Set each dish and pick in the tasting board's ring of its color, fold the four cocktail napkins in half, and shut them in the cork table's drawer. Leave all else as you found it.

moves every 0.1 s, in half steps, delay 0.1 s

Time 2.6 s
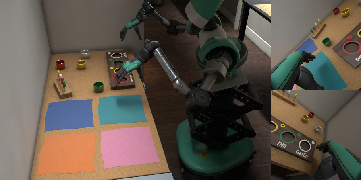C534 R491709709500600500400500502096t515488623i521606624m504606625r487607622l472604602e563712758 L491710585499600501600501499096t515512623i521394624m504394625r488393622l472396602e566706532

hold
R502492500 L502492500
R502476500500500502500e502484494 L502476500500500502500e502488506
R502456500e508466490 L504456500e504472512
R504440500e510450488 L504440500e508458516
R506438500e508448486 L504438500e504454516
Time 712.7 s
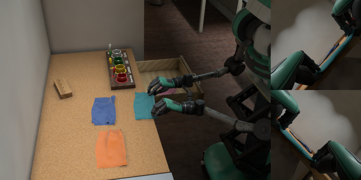C534 R517739596420559490445422470000t516538626i522552626m503552627r487547622l473549609e643729649 L520739554420559490559579483002t516466625i522448626m504449626r488450622l473451610e634718495

Lt502475491m500507497
hold
hold
R498492500 L502500496
R496482500 L502490498500500496500
R494468499502498496500 L500474498501498492500
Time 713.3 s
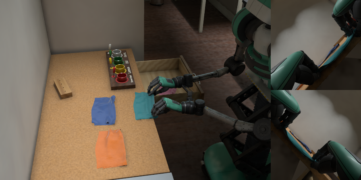C534 R517738596420560490445422470000t516538626i522553626m503552627r487547622l473549609e643729649 L520738555419558490559579483000t515462625i518448626m503450625r488453621l473451610e634718495

R494460499503498494500 L498460500501498492500
R492462501503498490500 L496458500501500488500
R494472501502500484500 L496468500502500484500
R492472501502500482500 L492470499502500482500
R492472499502500480500 L492470499502500482500
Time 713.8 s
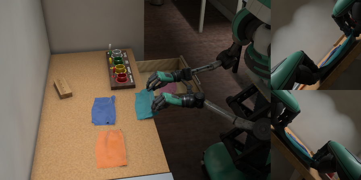C534 R516730596424565490441426468000t516538626i522553626m503552627r487547622l473549609e632723662 L520731554425565490566573485000t515462625i518449625m503451625r488453621l473451610e632716493

R490468501502500482500e443462537 L492468499502500482500
R490470501502500482500e448464530 L492468499502500482500
R490472501502500484500 L492470501502500484500
R492478499502498486500 L494476501502500486500
R496484500 L498484502501500490500
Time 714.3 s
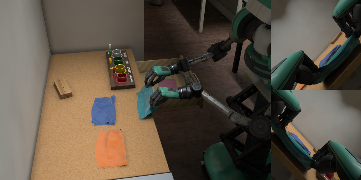C534 R514724596435576492430437467000t516538626i522553626m503552627r487547622l473549609e620715669 L518724554435576492576563486000t515462625i518449625m503451625r488453621l473451610e626712492

R498490500501500494500 L498490500
L500496500500500498500
hold
hold
hold
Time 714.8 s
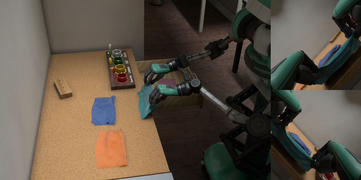C534 R513722596439579492427440467000t516538626i522552626m503552627r487547622l473549609e617713670 L517722554439579492579560486000t515462625i518449625m503451625r488453621l473451610e624711492

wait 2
R500494500500500498500 L500494500500502496500
R498490500501500494500 L498490500501502494500
R494480501501500488500 L494480499501500488500
R492474501502500484500 L492474501502498482500
R490468501504500480500 L492466501502500480500
R490468501505500478500 L494468501503500478500e466472502
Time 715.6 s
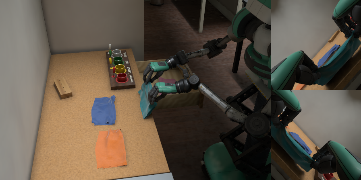C534 R512718596445583493423446466000t516538626i522552626m503552627r487547622l473549609e613710670 L517718554445583493583554487000t515462625i518449625m503451625r488453621l473451610e621708492

R492470501503500478500 L494470501503502478500
R496472501503498478500 L496470503503502478500
R500474504503498478500 L499472506503500478500
R503474506503500478500 L505474507503500478500
R515478510503500478500 L517478510502500480500
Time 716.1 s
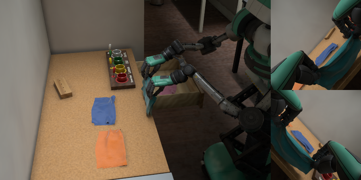C534 R511712596461592495415462464000t516538626i522552626m503552626r487547622l473549609e603704669 L516712555462592495592538487000t515462625i518449625m503451625r488453621l473451610e613702494

R525478513502500480500 L527480513502500480500
R530484516502500482500 L532484516502500482500
R528490516502500486500 L530490516502500486500
R521496511501500490500 L523496511501500490500
R513498506501500494500 L513498506501500494500
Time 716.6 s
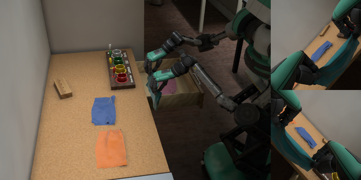C534 R517708599476597497410477464000t516537626i522552626m503551626r487547622l473549609e600700670 L522708558476597497597523488000t515462625i518449625m503451625r488453621l473451610e609700497

hold
R502500500 L502498500
hold
hold
hold
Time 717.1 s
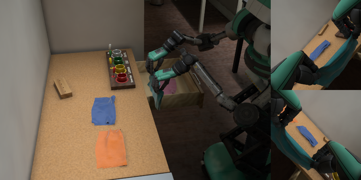C534 R519708600479598497409479464000t516537626i522552626m503551626r487547622l473549609e601700671 L524707559479598497597520488000t515462625i518449625m503451625r488453621l473451610e609700497

hold
hold
B500497500
B499491500
B499481500
B498471500
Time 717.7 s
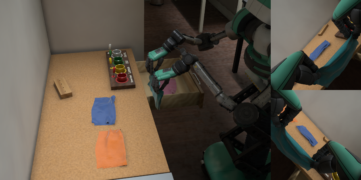C534 R519708601479598497409479464000t516537626i522552626m503551626r487547622l473549609e601700672 L524708560479598498597521488000t515462625i518449625m503451625r488453621l473451610e609700498

B498461500
B498453500
B498447499
B497443499
B497440500
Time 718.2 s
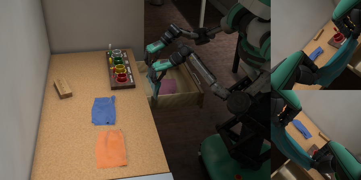C534 R517708624479598497409479464000t516537626i522552626m503551626r487547622l473549609e599700692 L522708583479598498597521488000t515462625i518449625m503451625r488453621l473451610e607700518

B497438500
B497438500
B497440499
B497444500
B498449500
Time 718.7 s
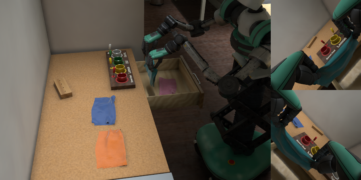C534 R515708655479598497409479464000t516537626i522552626m503551626r487547622l473549609e597700722 L520707614479598497597521488000t515462625i518449625m503451625r488453621l473451610e605700549

B498457500
B498465500
L500500496500500498500 B498475500
B499485500
hold
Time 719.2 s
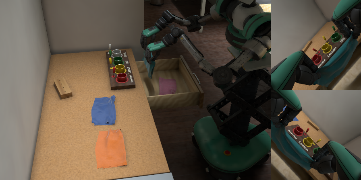C534 R514708674479598497409479464000t516537626i522552626m503551626r487547622l473549609e595700743 L519707633480598497597520488000t515462625i518449625m503451625r488453621l473451610e603700569

hold
hold
hold
hold
hold
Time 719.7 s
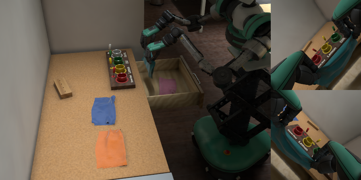C534 R514708673479598497409479464000t516537626i522552626m503551626r487547622l473549609e595700744 L519707633480598497597520488000t515462625i518449625m503451625r488453621l473451610e603700571

hold
hold
hold
hold
hold
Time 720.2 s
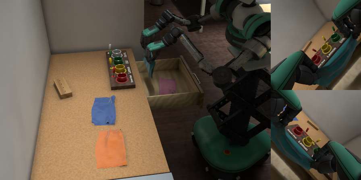C534 R514708674479598497409479464000t516537626i522552626m503551626r487547622l473549609e595700744 L519707633480598497597520488000t515462625i518449625m503451625r488453621l473451610e603700571

hold
R500504502 L500504502
R497512508500500502500 L497510506500500502500
R494524515500500504500 L494522515500500504500
R491532523499500506500 L491532523499500506500
R490542529499500506500 L490542529499500506500
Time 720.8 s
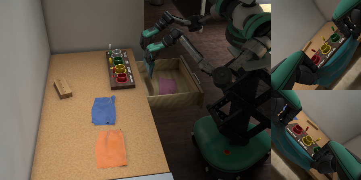C534 R513711676477597497409478464000t516537626i522552626m503551626r487547622l473549609e597701745 L518710635478598497597521488000t515462625i518449625m503451625r488453621l473451610e603700572

R488548533499500508500 L490546531499500508500
R488552533499500508500 L490548531499500510500
R488552531499500508500 L488548531499500510500
R491554527499500508500 L489552525499500508500
R491556523499500508500 L491554523499500508500
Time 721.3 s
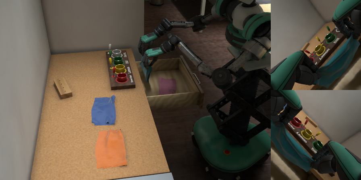C534 R509723683471596496411472464000t516537626i522552626m503552626r487547622l473549609e604703751 L514722642471596496595528487000t515462625i518449625m503451625r488453621l473451610e605705576

R492558517 L492556517
R494556513500502504500 L495556511500500504500
R495554507 L495550507500500504500e509510505
R497546506500500504500 L497544506e508508503
R498536504 L498534504500500504500e506506503
